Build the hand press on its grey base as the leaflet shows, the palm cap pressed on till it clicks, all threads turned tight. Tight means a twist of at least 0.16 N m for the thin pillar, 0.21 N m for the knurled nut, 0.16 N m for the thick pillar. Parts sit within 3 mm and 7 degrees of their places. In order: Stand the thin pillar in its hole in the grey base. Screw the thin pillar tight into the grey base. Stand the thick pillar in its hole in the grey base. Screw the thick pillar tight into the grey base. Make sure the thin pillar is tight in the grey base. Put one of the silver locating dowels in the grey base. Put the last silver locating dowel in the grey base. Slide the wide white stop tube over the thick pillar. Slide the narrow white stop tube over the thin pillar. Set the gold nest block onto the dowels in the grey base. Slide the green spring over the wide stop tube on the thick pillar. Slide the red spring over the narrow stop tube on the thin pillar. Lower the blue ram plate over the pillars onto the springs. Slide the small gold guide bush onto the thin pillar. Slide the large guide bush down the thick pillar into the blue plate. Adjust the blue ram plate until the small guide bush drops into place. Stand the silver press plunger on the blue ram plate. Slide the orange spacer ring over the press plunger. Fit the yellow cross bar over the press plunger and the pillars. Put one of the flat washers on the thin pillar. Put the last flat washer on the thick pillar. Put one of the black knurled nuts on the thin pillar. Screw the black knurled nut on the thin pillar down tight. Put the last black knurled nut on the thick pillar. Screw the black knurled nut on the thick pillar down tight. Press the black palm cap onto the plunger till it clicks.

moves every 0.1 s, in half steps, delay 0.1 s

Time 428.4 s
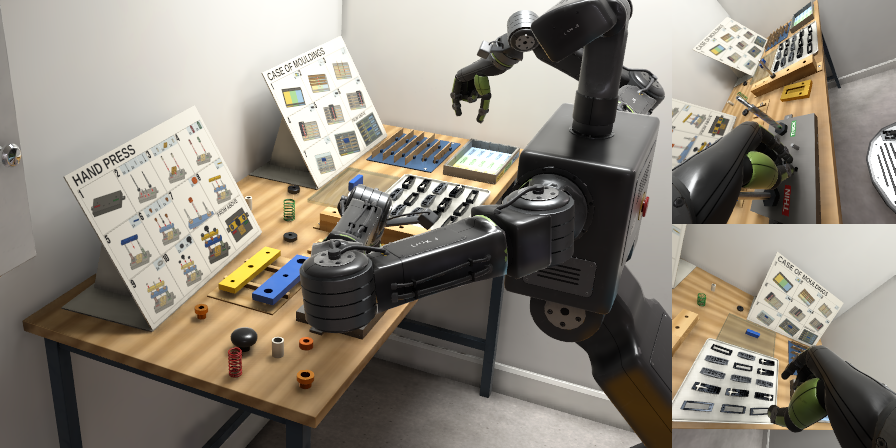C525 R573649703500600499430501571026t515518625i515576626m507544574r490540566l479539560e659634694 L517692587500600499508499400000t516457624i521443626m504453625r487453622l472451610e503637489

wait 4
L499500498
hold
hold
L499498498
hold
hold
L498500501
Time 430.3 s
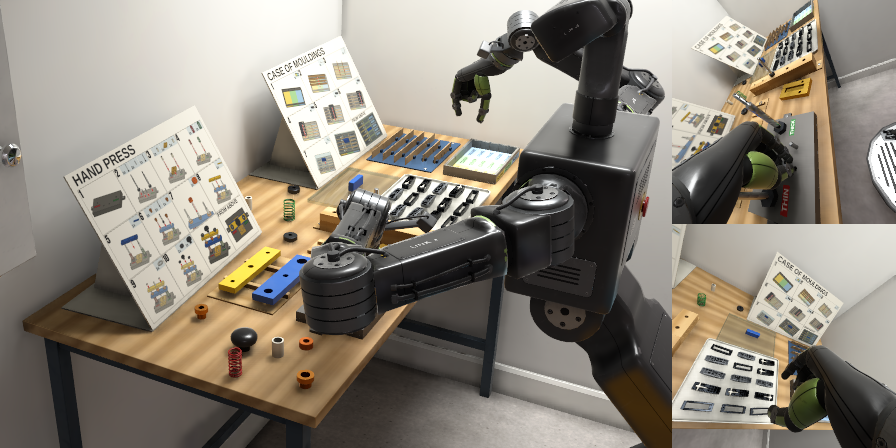C525 R573649703500600499430501571026t515518625i515576626m507544574r490540566l479539560e659634694 L516693587500600499508499400000t516457624i521443626m504454625r487453622l472451610e503638489

hold
hold
hold
hold
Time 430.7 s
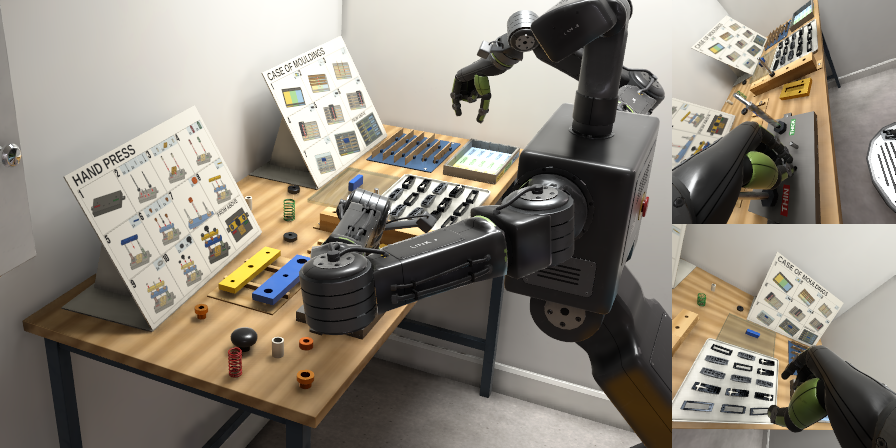C525 R573649703500600499430501571026t515518625i515576626m507544574r490540566l479539560e659634694 L516693587500600499508499400000t516457624i521443626m504454625r487453622l472451610e503638489

hold
hold
L499496498
L499494498
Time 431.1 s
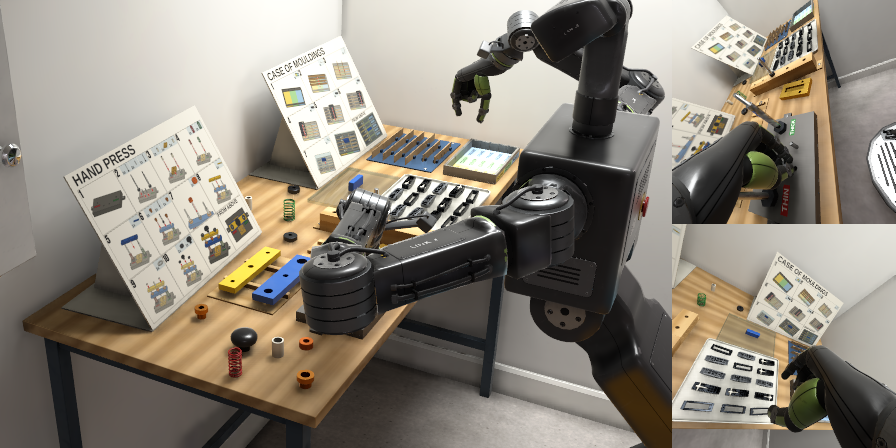C525 R573649703500600499430501571026t515518625i515576626m507544574r490540566l479539560e659634694 L516693587500600499508499400000t516457624i521443626m504454625r487453622l472451610e503638489

L500494500
L498496501
L498500501
L499502498
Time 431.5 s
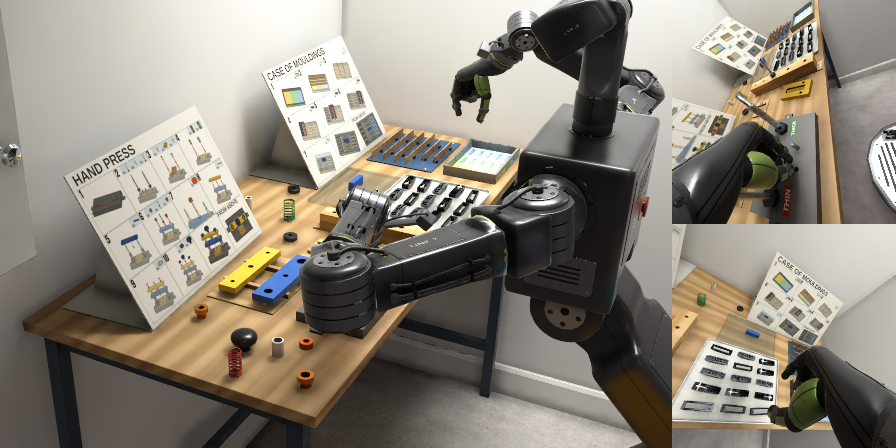C525 R573649703500600499430501571026t515518625i515576626m507544574r490540566l479539560e659634694 L516693588500600499508499400000t516457624i521443626m504454625r487453622l472451610e503638489

L499504498
L499504498
hold
L501502497
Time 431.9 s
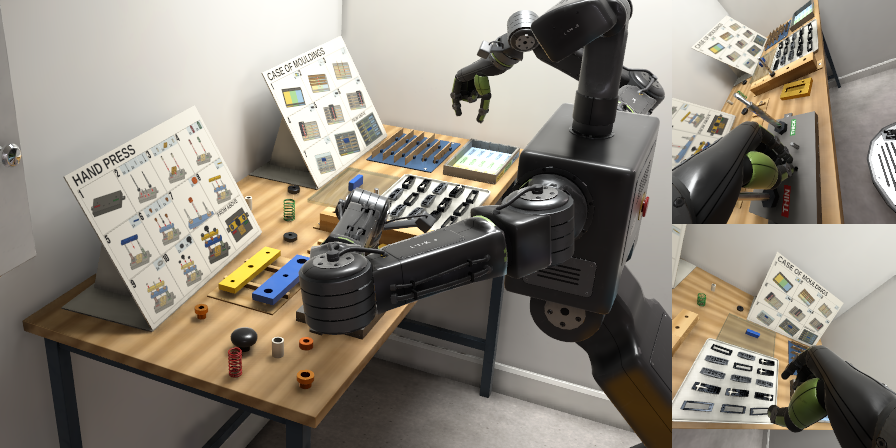C525 R573649703500600499430501571026t515518625i515576626m507544574r490540566l479539560e659634694 L516693588500600499508499400000t516457624i521443626m504454625r487453622l472451610e503638489

L499498498
L499498498
hold
hold
